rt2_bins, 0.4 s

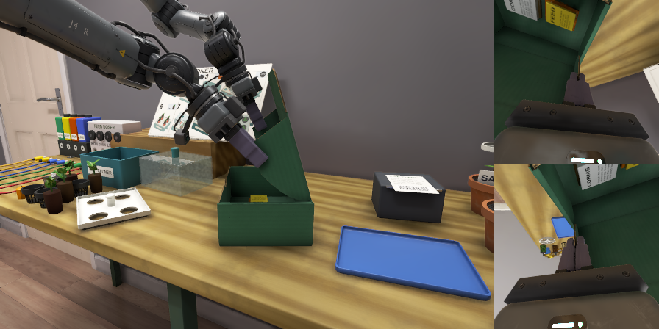R 276 -202 173, 58 -39 -71, 59 81 4, 6. L 399 0 206, 40 -20 -89, 37 93 -4, 2. Base. Camera 2 -665 294, 46 86 -24, 88 -48 -2

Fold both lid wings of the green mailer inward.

0 127 132 125 126 120 120 255 124 128 126 122 123 136 254 128 128 128
